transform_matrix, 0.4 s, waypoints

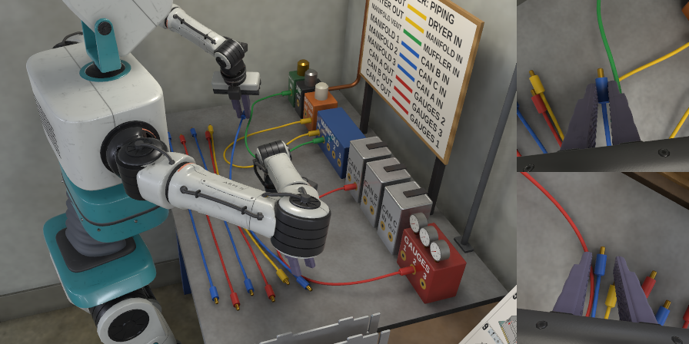R 333 -354 911, 5 -42 -91, -99 -12 0, 29. L 506 215 953, 29 26 -92, 76 -65 6, 14. Base. Camera -178 -1025 1815, 40 68 -61, 86 -51 0
right matrix: 0.103 -0.993 0.052 0.333 -0.901 -0.115 -0.417 -0.354 0.420 -0.004 -0.907 0.911; gripper: 0.029
left matrix: 0.579 0.760 0.294 0.506 0.715 -0.647 0.264 0.215 0.392 0.057 -0.918 0.953; gripper: 0.014
base: 0.000 0.000 0.000

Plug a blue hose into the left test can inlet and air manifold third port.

right matrix: 0.107 -0.993 0.048 0.333 -0.899 -0.117 -0.421 -0.353 0.424 0.002 -0.906 0.911
left matrix: 0.579 0.761 0.292 0.461 0.715 -0.647 0.265 0.227 0.391 0.056 -0.919 0.976; gripper: 0.000
base: 0.000 0.000 0.001
